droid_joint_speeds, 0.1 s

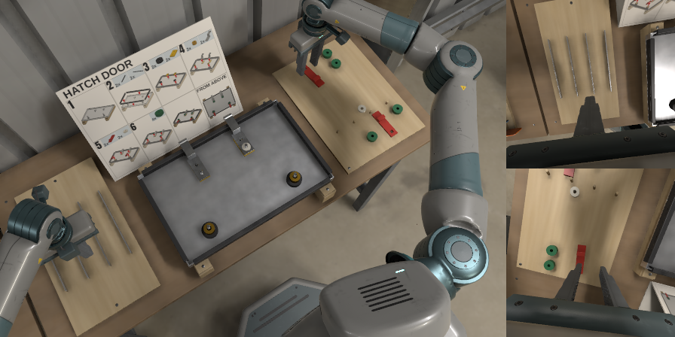R joints 89 47 -85 79 -91 94 25, 693 -379 81, 0 1 -100, -12 99 1, 41. L joints 97 64 -87 116 -83 97 -128, 519 370 137, 0 0 -100, 0 -100 0, 0. Torso joints 668. Base. Camera 139 155 1169, 31 -20 -93, -53 -85 0

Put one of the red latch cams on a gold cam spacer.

[-0.13, 0.01, -0.02, -0.14, -0.06, -0.14, -0.15, 0.68, 0.00, 0.00, 0.00, 0.00, 0.00, 0.00, 0.00, 1.00, 0.000, 0.000, 0.000, 0.00]
